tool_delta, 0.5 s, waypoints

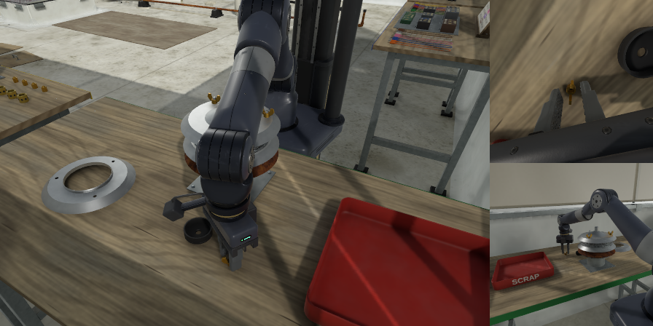R -26 483 368, 0 100 0, -50 0 87, 27. Base. Camera 507, 0 60 80, 100 0 0

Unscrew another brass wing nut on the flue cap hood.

R477522389500500510500 B500500500
